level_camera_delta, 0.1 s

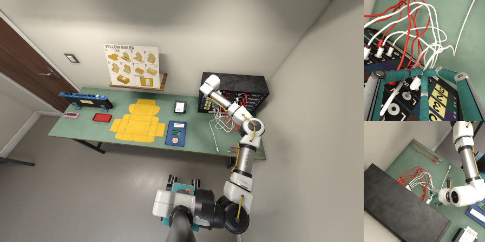R 297 822 624, 35 94 5, -93 34 8, 0, tips 0 -11 199, 3 1 199, -3 2 201. Base. Camera 1859, 0 86 50, 100 0 0

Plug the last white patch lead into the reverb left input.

R501500504500500500508t500511497i485492494m518489491 B500500500
